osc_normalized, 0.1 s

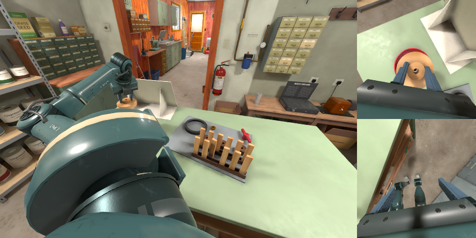R 379 -171 1079, 0 0 -100, 0 -100 0, 110. L 105 736 1086, -6 42 -90, 99 13 0, 41. Base. Head 63 35. Camera 69 78 1388, 37 72 -58, 89 -46 0

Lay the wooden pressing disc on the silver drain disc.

[0.000, 0.000, 0.000, 0.000, 0.000, 0.000, -1.00, 0.001, -0.002, -0.018, 0.000, 0.000, 0.000, 0.48, 0.000, 0.000, 0.000, 0.000, 0.000]
